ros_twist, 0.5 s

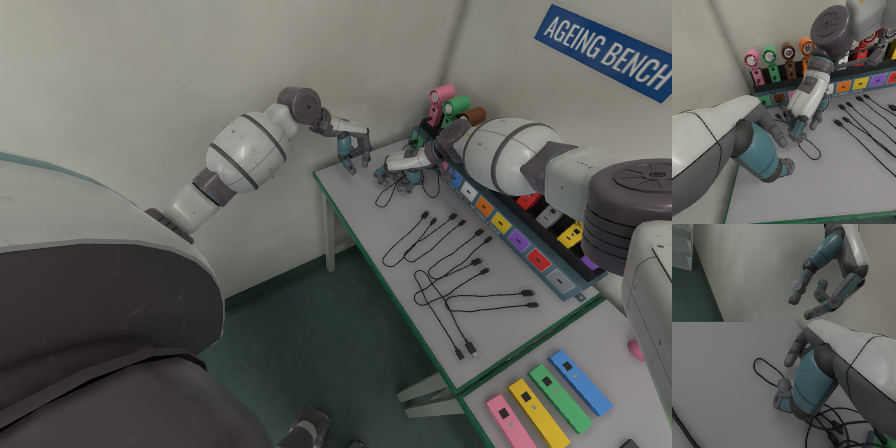R 726 225 46, -1 9 -100, -18 98 9, 12, tips 24 36 133, 26 81 135, 9 54 93. L 671 326 134, -8 -34 -94, -95 30 -2, 11, tips 21 -35 153, 23 -81 155, 9 -54 93. Base. Camera 107 38 743, 48 31 -82, 54 -84 0

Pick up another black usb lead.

right_twist: {linear: {x: -0.003, y: -0.006, z: -0.061}, angular: {x: -0.02, y: -0.01, z: 0.00}}
right_gripper: {position: 0.012}
right_thumb: {thumb_x: 0.000, thumb_y: 0.000, thumb_z: 0.000}
right_index: {index_x: 0.000, index_y: 0.000, index_z: 0.000}
right_middle: {middle_x: 0.000, middle_y: 0.000, middle_z: 0.000}
left_twist: {linear: {x: 0.000, y: 0.000, z: 0.000}, angular: {x: 0.00, y: 0.00, z: 0.00}}
left_gripper: {position: 0.012}
left_thumb: {thumb_x: 0.000, thumb_y: 0.000, thumb_z: 0.000}
left_index: {index_x: 0.000, index_y: 0.000, index_z: 0.000}
left_middle: {middle_x: 0.000, middle_y: 0.000, middle_z: 0.000}
cmd_vel: {linear: {x: 0.000, y: 0.000}, angular: {z: 0.000}}
